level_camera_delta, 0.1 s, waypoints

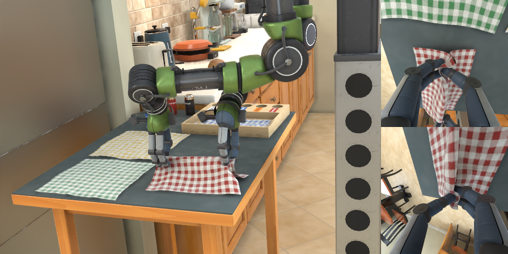R 45 458 1180, -17 89 -42, 33 45 83, 0, tips 0 13 137, 12 20 145, -12 21 145. L -113 470 1256, -1 100 -2, 36 2 93, 0, tips 0 1 144, 12 -8 147, -12 -8 145. Base. Camera 525, -3 29 96, 100 9 0

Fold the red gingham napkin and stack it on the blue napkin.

R507457522496499502500t500514489i500480492m500480492 L506453524502500499500t500471478i500527485m500523488 B500500500
